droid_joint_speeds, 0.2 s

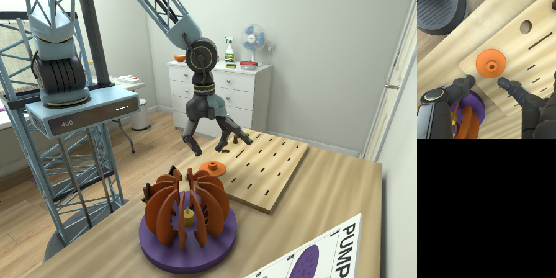R joints 7 29 32 119 -23 36 -18, 590 198 112, 2 4 -100, 52 85 5, 44, tips 0 -34 176, 30 124 157, 0 33 178, -30 124 157. Torso joints 506. Camera 1031 -282 475, -60 66 -46, 74 67 -1

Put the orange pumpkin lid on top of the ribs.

[-0.12, 0.16, 0.04, -0.04, -0.21, 0.01, -0.27, 0.71, 0.000, 0.000, 0.000, 0.000, 0.000, 0.000, 0.000, 0.000, 0.000, 0.000, 0.000, 0.000, 0.000]
